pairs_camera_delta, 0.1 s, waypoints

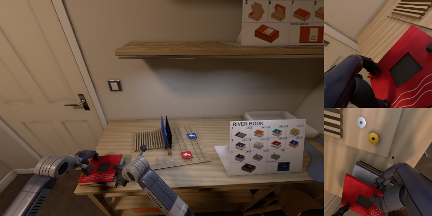R -237 313 586, -91 4 42, 30 77 57, 9, tips 15 35 125, 24 59 126, 7 58 125, -10 43 56, -22 42 51. L -373 306 605, -10 81 58, -5 57 -82, 63, tips 15 -8 125, 23 -86 126, 6 -86 125, -10 -40 66, -22 -39 60. Base. Camera 665, 0 -82 -57

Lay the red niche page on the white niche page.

R: position x=+7 y=+6 z=+4 rotation rx=-0.4 ry=+2.5 rz=-3.9 grip=+9 thumb thumb_x=+0 thumb_y=-4 thumb_z=+0 index index_x=+0 index_y=+6 index_z=-1 middle middle_x=+0 middle_y=+4 middle_z=+0 ring ring_x=+0 ring_y=-1 ring_z=+4 little little_x=+1 little_y=-3 little_z=+3 | L: position x=+0 y=+4 z=+3 grip=+1 thumb thumb_x=+0 thumb_y=+0 thumb_z=+0 index index_x=+0 index_y=+0 index_z=+0 middle middle_x=+0 middle_y=+0 middle_z=+0 ring ring_x=+0 ring_y=+0 ring_z=+0 little little_x=+0 little_y=+0 little_z=+0 | base forward=+0 left=+0 turn_left=+0.0
